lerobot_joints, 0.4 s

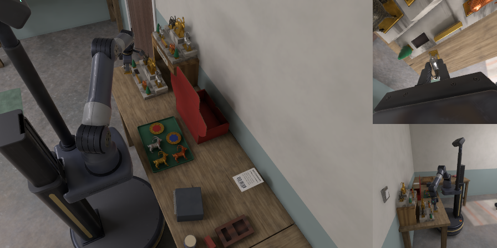R joints -60 65 46 10 67 71, 347 569 87, -11 13 -99, -26 -96 -9, 20. Torso joints 515. Base. Camera 122 -691 1147, 27 55 -79, 91 -42 2
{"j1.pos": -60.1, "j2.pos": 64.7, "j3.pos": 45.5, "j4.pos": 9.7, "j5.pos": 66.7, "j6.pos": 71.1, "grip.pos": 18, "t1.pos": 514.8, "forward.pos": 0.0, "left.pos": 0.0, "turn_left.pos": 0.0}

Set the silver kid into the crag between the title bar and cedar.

{"j1.pos": -59.2, "j2.pos": 62.6, "j3.pos": 47.5, "j4.pos": 8.5, "j5.pos": 61.7, "j6.pos": 98.4, "grip.pos": 0, "t1.pos": 514.9, "forward.pos": -0.1, "left.pos": -0.1, "turn_left.pos": 0.0}
